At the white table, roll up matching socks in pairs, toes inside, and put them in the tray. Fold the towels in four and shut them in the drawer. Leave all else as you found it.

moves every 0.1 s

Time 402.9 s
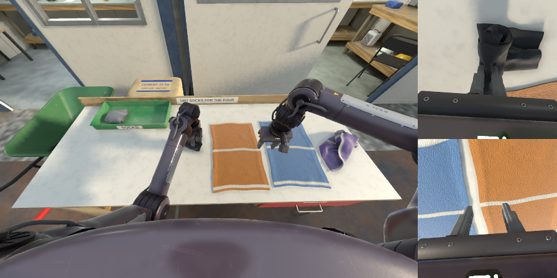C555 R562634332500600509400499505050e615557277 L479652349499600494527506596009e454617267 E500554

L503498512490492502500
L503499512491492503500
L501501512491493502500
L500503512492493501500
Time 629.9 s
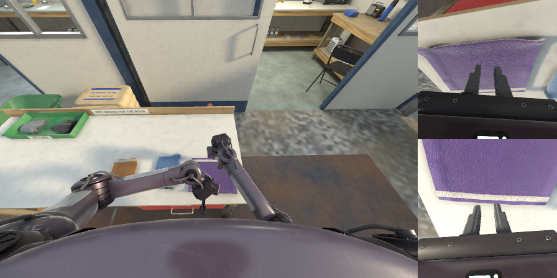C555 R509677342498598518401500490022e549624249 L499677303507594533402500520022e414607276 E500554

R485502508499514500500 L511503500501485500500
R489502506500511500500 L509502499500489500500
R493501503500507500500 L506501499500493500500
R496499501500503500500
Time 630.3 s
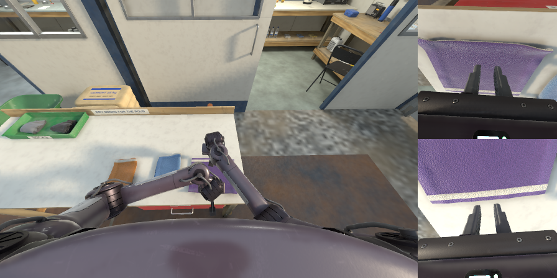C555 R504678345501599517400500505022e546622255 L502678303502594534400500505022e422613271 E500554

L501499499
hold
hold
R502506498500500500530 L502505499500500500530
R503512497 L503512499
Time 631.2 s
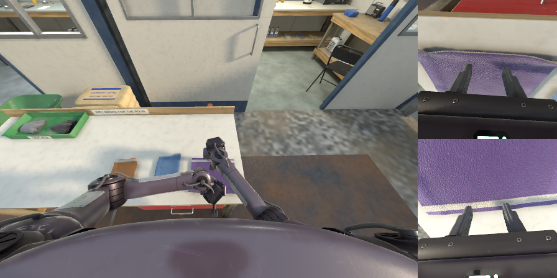C555 R506688343501599517400500505052e545623254 L504688303501594535400500505052e423610277 E500554

R500509499 L501509498
R500505499 L500506499
R500502500
hold
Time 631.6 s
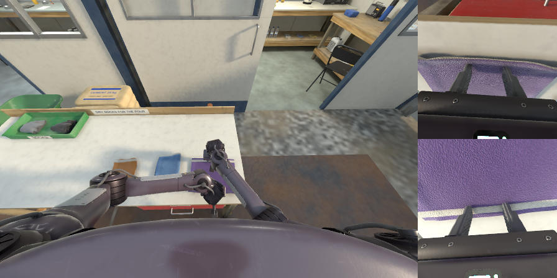C555 R506691343501599517400500505052e545623254 L504691303502594535400500505052e423609278 E500554

hold
hold
L500501499
R500501499 L500502500
R500502499 L500502501
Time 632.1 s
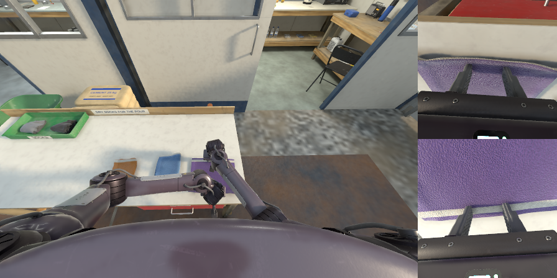C555 R506691343501599517400500505052e545623254 L504691303502594535400500505052e423609279 E500554

R501502500 L501502501
R501502500 L501503500
hold
R500501499
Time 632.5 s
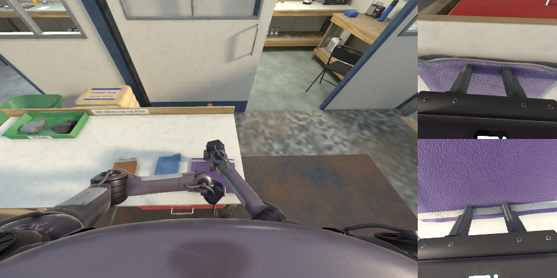C555 R506692344501599517400500505052e544623254 L504692303502594535400500505052e424609279 E500554

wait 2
R500500499500500500490 L500501499500500500490
R501501499500500500490 L500502499500500500490
R501502499500500500490 L500502500500500500490
R500502499 L500502500
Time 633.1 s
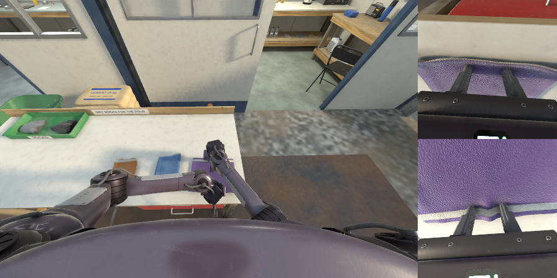C555 R506692344501599517400500505042e544623255 L504692304502594535400500505045e424609279 E500554

R500502499500500500495
L500503499500500500495
R501503499
hold
hold
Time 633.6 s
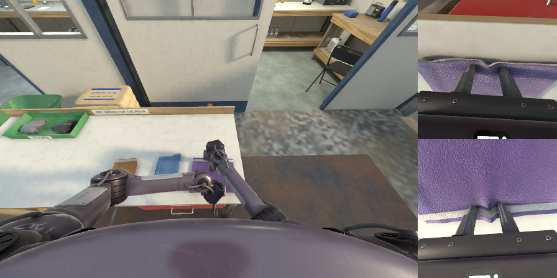C555 R506693344501599517400500505038e544622255 L504692304502594535400500505042e424608280 E500554

hold
hold
L499503499
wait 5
L499504499
hold
hold
R501503499500500500490 L499503499500500501490
R501503499500500500490 L499503499500500501490
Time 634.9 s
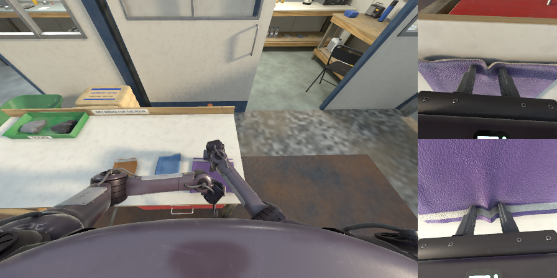C555 R506693344501598517400500505037e544622255 L504692304502594535400500505037e424608280 E500554

R501503499500500500490 L499504499499500500490
hold
L499503499
R501502499500500500495 L499503499500500501495
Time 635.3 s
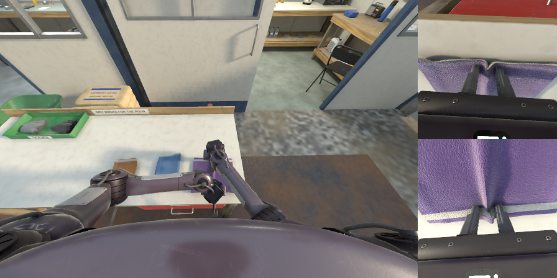C555 R506693344501598517400500505028e544622255 L504692304502594534400501505028e424608280 E500554

hold
R501503499
L499504499
hold
L499503499
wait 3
R501503498500500500490 L499504499500500500490
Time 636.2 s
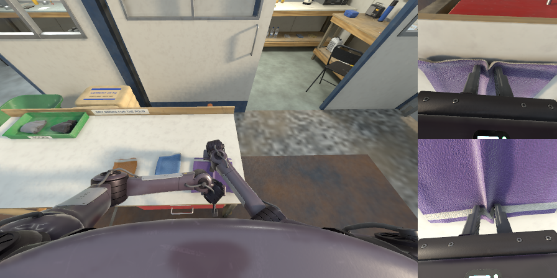C555 R506693344501598517400500505024e544622255 L504692304502594535400500505023e424609280 E500554

R501503498500500500490 L499503499500500500490
R501503499500500500490 L499503499500500500490
hold
R501504498500500500490
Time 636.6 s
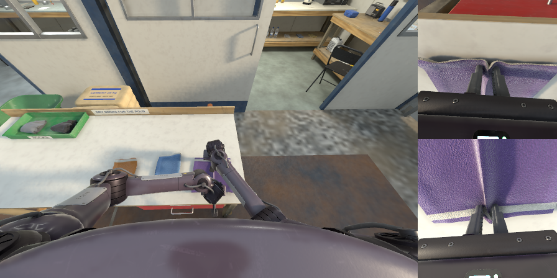C555 R506693344500598518400500505015e544622255 L504692304502594535400501504015e423608280 E500554

R501504498500500500492 L499504499499500501493
R502503498500500500493 L499504499499500501493
R502504499499501500495 L499504499500500501493
R502504499499501500495
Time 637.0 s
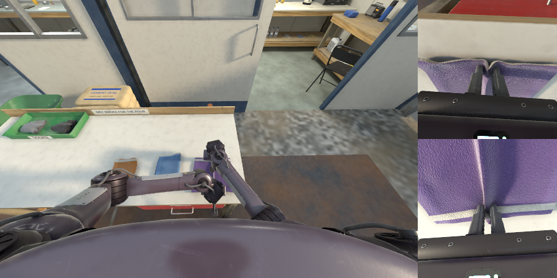C555 R506693344500598517400499505010e544622255 L504692304502594535400500504015e424609280 E500554

R502503499500500500495
L499503498500501500495
L499504498500500500495
R501504499 L500504499499500500495
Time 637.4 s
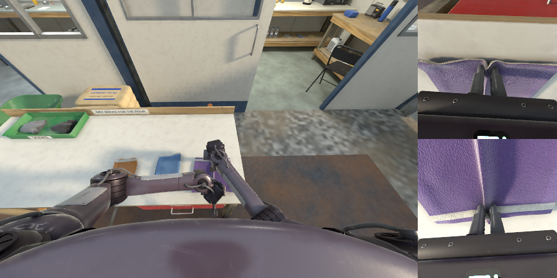C555 R506692344500598517400499504008e544623255 L504692304502594535400500505009e424608280 E500554

hold
hold
R502503499
hold
hold
R501504499
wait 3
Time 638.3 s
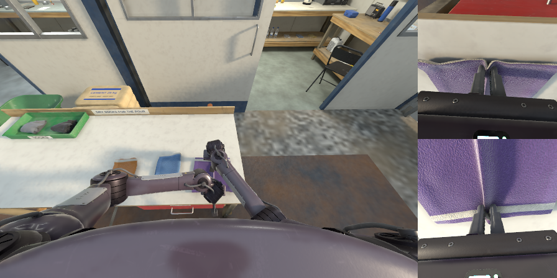C555 R506692344500598518400500504008e544623255 L504692304502594535400500505008e424609280 E500554

hold
Re504500502
hold
R502502499e505500502 L500502498
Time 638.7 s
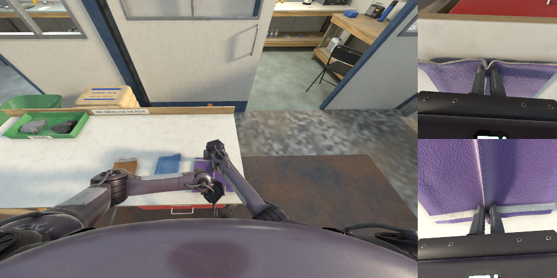C555 R506692344500598517400500505008e545623255 L504692304502594535400500505008e424609280 E500554

R502500499 L500500498
R503496499 L501496498
R504490498 L502490497500500500500
R505485498 L503484496500500499500
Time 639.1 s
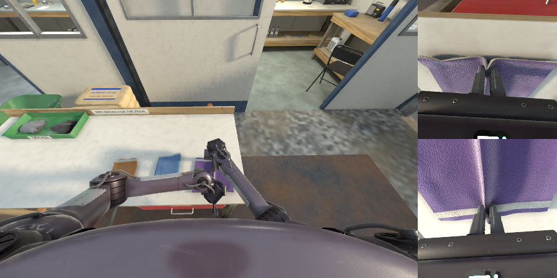C555 R507689343500598517400499504008e547623254 L505689303503594534400501505008e423609278 E500554

R505480498500501499500 L504481496
R506478498 L506480496500500499500
R508478499 L509479497500500499500
R512478499 L512479498500500499500e512509491
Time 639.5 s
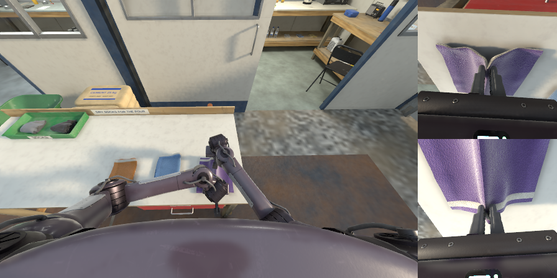C555 R510680343501599517400500505008e550623253 L508680302504594534400503505008e424612274 E500554

R517478499 L516478497500500498500e518511490
R521478498 L520478497e523515483
R522477498 L522478498500500499500e528518474
R522476498 L523477497500500499500e528517470
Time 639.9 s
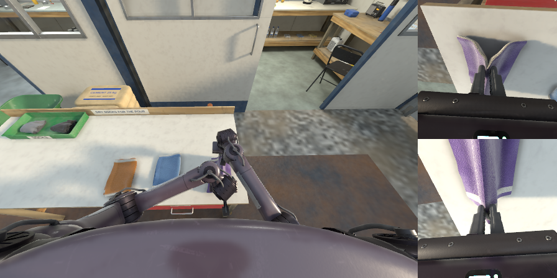C555 R518670342501599517400500505008e553624250 L516670302507594534400505505008e433619266 E500554

R523477498 L521478497500500498500e527513473
R522478499 L518481498e523507482
R519480500 L512487499
R514485500 L505494499
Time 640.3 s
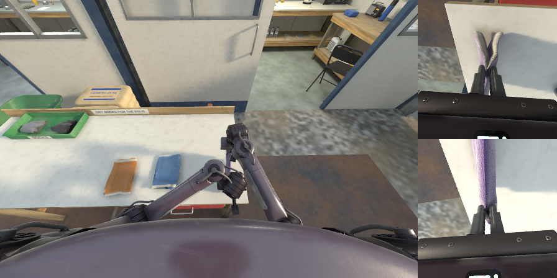C555 R527661342501599517400500505008e555625249 L523663302508594534400507505008e443623257 E500554

R507493499
hold
hold
hold
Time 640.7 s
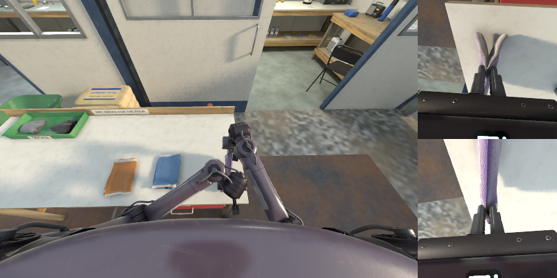C555 R528660342501599517400500505008e556625248 L523663302508594534400507505008e443623256 E500554

hold
hold
hold
hold
